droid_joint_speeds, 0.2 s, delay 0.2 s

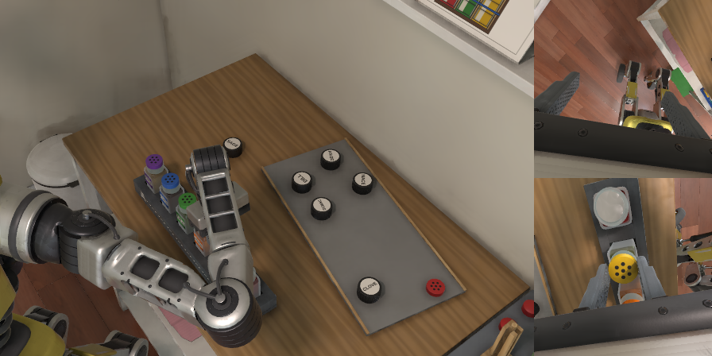R joints 71 109 -59 138 -80 100 -25, 218 -400 943, -7 -11 -99, -82 57 0, 37. L joints -13 139 42 98 141 -99 37, 348 249 1169, 0 0 -100, 0 -100 0, 110. Torso joints 337. Base. Camera -479 -719 1973, 64 21 -74, 31 -95 0

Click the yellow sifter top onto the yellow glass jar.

[0.00, 0.00, 0.00, 0.01, -0.01, 0.00, 0.00, 0.56, 0.00, 0.00, 0.00, 0.00, 0.00, 0.00, 0.00, 0.00, 0.001, 0.000, 0.000, 0.00]
